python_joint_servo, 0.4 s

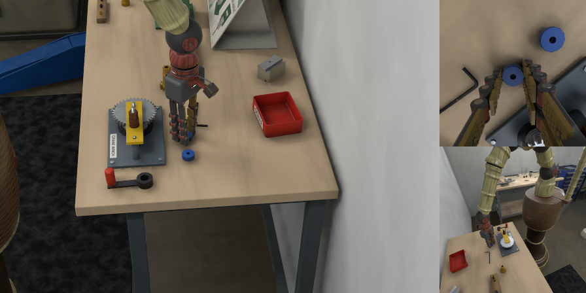R joints 3 36 38 80 0 26 -120, 611 -33 25, -1 0 -100, -89 -45 1, 29. Torso joints 409. Camera 69 -1293 1181, 34 67 -66, 90 -44 1
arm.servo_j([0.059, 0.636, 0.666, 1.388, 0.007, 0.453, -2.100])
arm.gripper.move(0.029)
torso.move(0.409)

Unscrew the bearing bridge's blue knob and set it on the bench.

arm.servo_j([0.060, 0.635, 0.668, 1.390, 0.007, 0.450, -2.101])
arm.gripper.move(0.044)
